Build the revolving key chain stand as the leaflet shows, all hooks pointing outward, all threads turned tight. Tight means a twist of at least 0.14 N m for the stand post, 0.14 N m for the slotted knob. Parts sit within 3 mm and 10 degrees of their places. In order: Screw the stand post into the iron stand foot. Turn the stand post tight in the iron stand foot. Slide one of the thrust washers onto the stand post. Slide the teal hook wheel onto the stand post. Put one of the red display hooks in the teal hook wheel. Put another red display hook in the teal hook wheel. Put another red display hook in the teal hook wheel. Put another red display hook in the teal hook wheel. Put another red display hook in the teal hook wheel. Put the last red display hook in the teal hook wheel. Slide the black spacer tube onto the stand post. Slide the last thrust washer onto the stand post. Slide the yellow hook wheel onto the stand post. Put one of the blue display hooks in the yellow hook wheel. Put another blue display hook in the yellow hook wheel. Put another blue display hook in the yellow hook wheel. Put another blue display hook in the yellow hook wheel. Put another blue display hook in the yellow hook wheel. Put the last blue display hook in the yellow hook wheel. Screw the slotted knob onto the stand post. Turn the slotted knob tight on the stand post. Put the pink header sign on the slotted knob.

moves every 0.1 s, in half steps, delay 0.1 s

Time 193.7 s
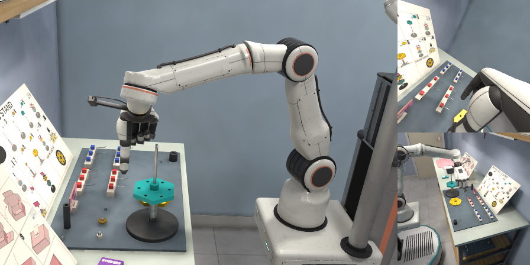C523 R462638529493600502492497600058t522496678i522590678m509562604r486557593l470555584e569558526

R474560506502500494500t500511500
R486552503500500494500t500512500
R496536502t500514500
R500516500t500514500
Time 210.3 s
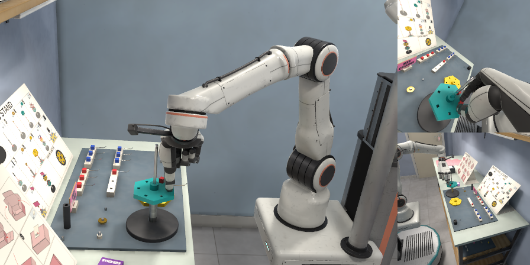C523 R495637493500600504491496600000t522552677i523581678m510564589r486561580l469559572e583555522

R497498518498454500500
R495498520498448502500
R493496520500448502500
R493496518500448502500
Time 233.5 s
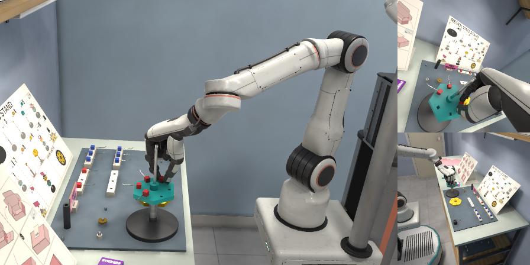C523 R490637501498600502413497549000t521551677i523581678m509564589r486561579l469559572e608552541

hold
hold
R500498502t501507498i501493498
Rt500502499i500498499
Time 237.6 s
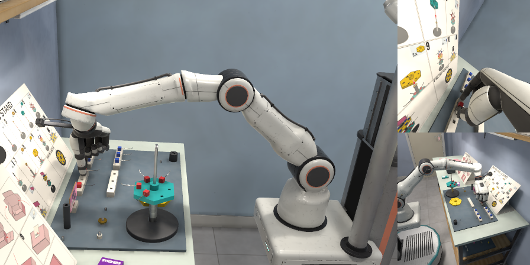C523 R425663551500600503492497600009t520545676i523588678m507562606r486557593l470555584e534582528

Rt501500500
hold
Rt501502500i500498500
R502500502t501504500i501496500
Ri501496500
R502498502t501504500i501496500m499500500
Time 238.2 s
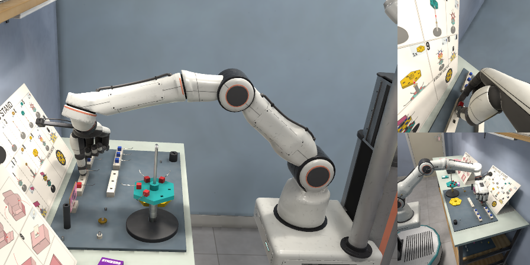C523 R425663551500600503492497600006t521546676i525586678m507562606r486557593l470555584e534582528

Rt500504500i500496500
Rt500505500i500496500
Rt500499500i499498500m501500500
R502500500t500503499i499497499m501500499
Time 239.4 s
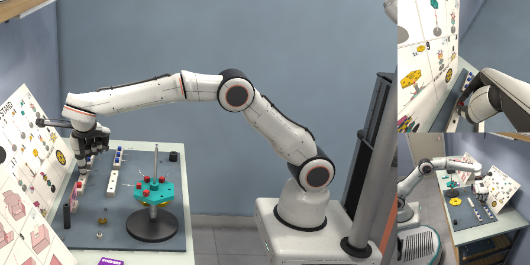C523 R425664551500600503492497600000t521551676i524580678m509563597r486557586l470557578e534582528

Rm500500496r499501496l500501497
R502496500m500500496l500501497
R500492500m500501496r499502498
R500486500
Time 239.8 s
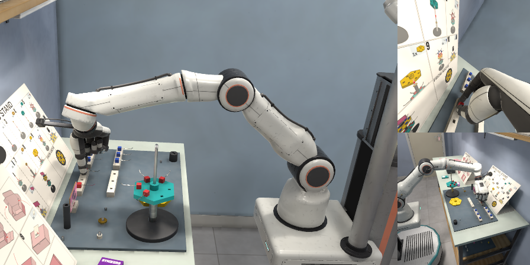C523 R425663551500600503492497600000t521551676i523580678m509563592r486559581l469559573e534582528

R502480500
R512472497t501509498m500500499r500502499
R529464490
R551456481
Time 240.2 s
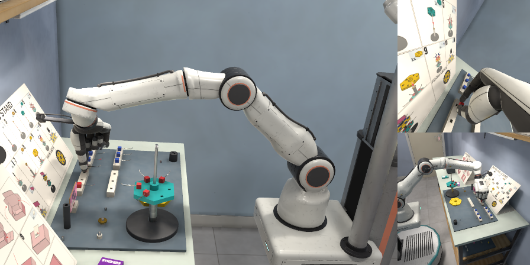C523 R427659550500600503492497600000t520551676i523580678m509564590r486561580l469559573e535581528

R576452471500502500500
R592454466
R598456464
R599458462
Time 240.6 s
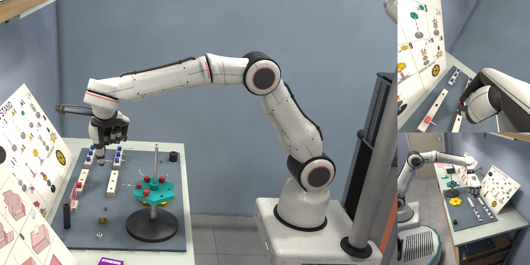C523 R440650545499600503492497600000t520551676i523580678m509564589r486561580l469559572e549569527

R599458462
R601460460500502498500t501509497
R601462460
R599462460500502496500
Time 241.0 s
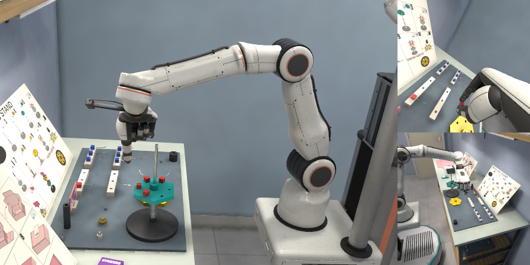C523 R464641535498600504493496600000t520551676i523580678m509564589r486561580l469559572e568558527

R599460456
R595460450
R592460444
R582462435
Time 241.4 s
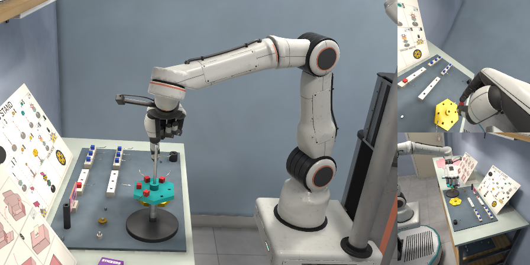C523 R482633526498600504493496600000t519551676i523580678m509564589r486561580l469559572e585553530

R571462424498502496500
R545470413
R514480403
R492502407
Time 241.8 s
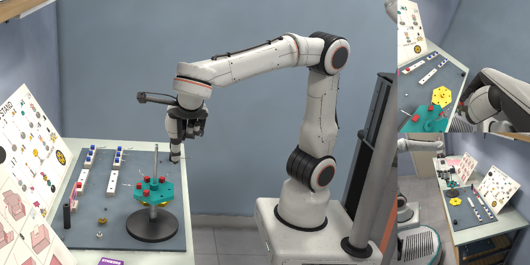C523 R497625508499600504494496600000t519551676i523580678m509564589r486561580l469559572e592552531

R487528425498502496500t500508498
R489542451498502498500
R495540478
R498528494
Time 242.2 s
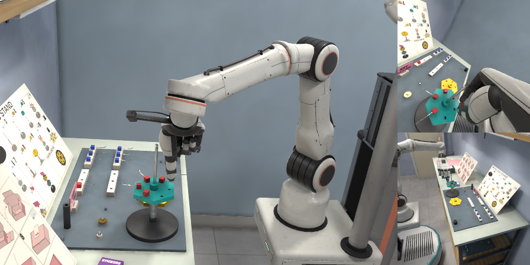C523 R495631494500600505496495600000t518551676i523580678m509564589r486561580l469559572e583555522

R500512500
hold
hold
hold
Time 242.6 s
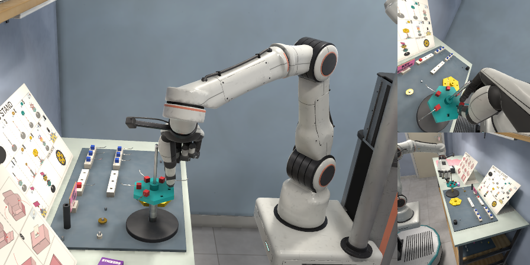C523 R495633493500600504495496600000t518551676i523580678m509564589r486561580l469559572e582555521

hold
hold
R500498502
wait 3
R500500502500506500500
R500504502500510500500
R498510504500508500500
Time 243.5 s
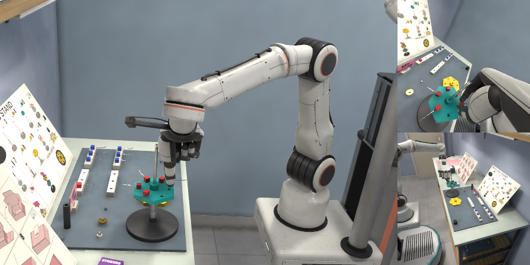C523 R495633493500600504497497600000t518551676i523580678m509564589r486561580l469559572e581555521

R500514504500506500500
R500516502
R502514502500500500500t503509497
R502508506500490500500
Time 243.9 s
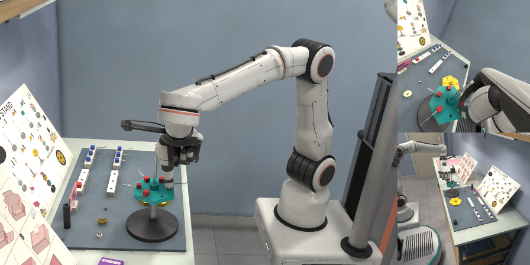C523 R494636493500600504502496600000t518551676i523580678m509564589r486561580l469559572e579556520

R499500510500480500500
R499496512500466500500
R497498514498458502500
R497498516498454502500
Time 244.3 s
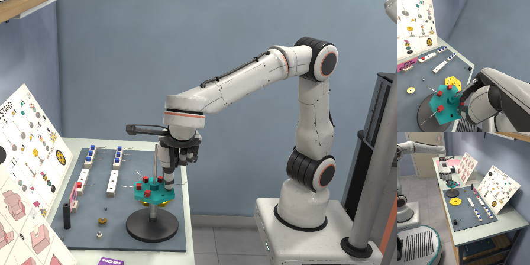C523 R494638495501600504487496599000t519551676i523580678m509564589r486561580l469559572e583555522

R495496516500454502500
R493496516500452502500
R493498514500452502500
R493498514500454502500
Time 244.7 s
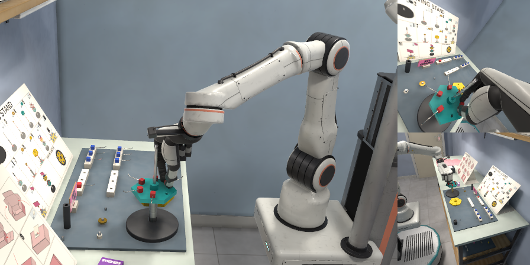C523 R493638498499600503454497589000t519551676i523580678m509564589r486561580l469559572e593552530

R491498511500456502500
R491496511498464502500
R494498508498474500500
R498498504500486502500
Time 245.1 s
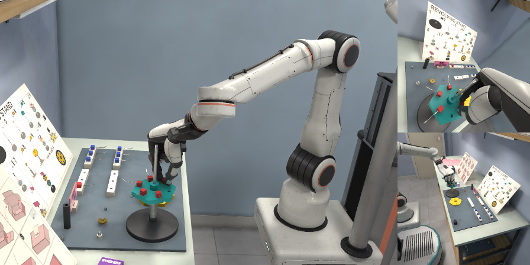C523 R491638500498600503428497570000t519551676i523580678m509564589r486561580l469559572e602552537

R500498502
hold
hold
Rt501506499i501494498
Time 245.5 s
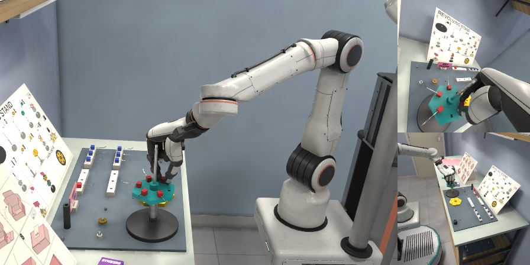C523 R490638500497600503424496565000t519551676i523580678m509564589r486561580l469559572e603552538

Rt500502499i500498499
Rt500499500i500501500
Rt500499500i500502500
Rt501498500i500502500
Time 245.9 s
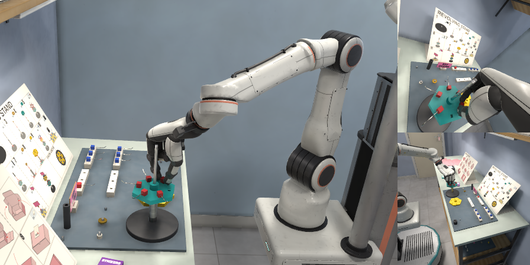C523 R490638500497600503424496565001t518550676i523580678m509564589r486561580l469559572e603552538

Ri499502500
Rt500497500i499503500
Rt500498500i499504500m500500503r500499502l500499502
Rt501498500i499504500m500497506r500497505l500499504
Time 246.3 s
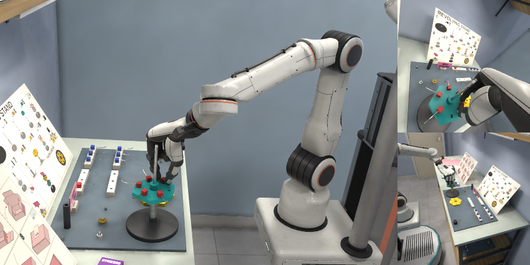C523 R490638500497600503424496565005t519547676i522583678m509564589r486561580l469559572e603552538

Rt502499500m500498510r500495507l500498504
Rt502499501m500499506r500498508l501498508
R500488502i500501501m500500503r500499506
R500478502m499500503r500501505l501499506
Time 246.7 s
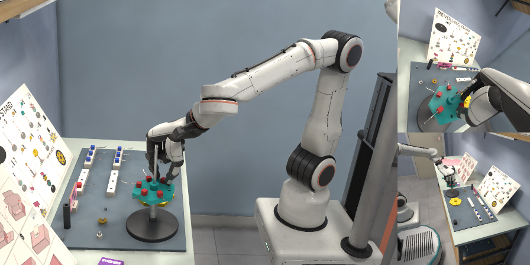C523 R490638500497600503424496565008t520545676i522587678m510561598r486557587l469557578e603552538

R500466508498504500500r500500503
R497464516496508502500m499500503r500500503l501500502
R490472539492514505500i500499499m500500503
R476484561492518507500m500500503
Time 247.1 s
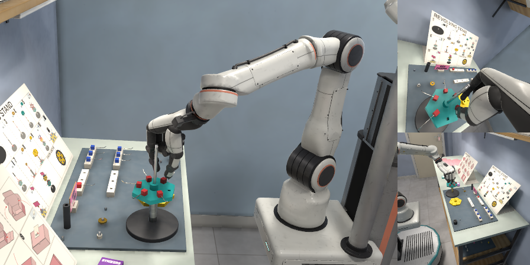C523 R490631501497600501426497567008t521545677i522588679m509561601r486557593l470556584e605552539

R452496567489520509500m500500503
R428504562489524511500m500501503
R411508551491526511500
R401508542493526514500
